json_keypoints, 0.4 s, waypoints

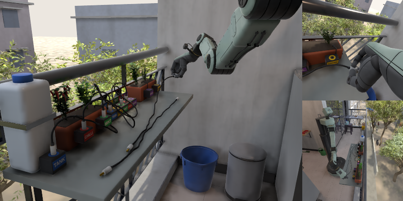R 720 -451 103, 14 29 -95, 94 -34 4, 1, tips 22 41 128, 24 68 131, 8 54 76, -13 51 68. Base. Camera -155 613 371, 68 -68 -28, -70 -71 0
{"arm": {"points": [703.0, -485.7, 216.1, 710.2, -447.2, 102.2, 729.7, -454.3, 102.9], "thumb": [22.2, 41.0, 128.2], "index": [24.4, 67.9, 131.2], "middle": [8.0, 53.9, 76.0], "ring": [-13.3, 50.8, 67.6]}, "base": [0.0, 0.0, 0.000]}

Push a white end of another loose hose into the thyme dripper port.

{"arm": {"points": [698.8, -466.4, 203.0, 741.5, -403.3, 109.7, 757.2, -416.5, 110.2], "thumb": [23.2, 48.7, 124.7], "index": [25.6, 60.4, 127.2], "middle": [8.2, 53.4, 76.3], "ring": [-13.2, 50.4, 67.9]}}
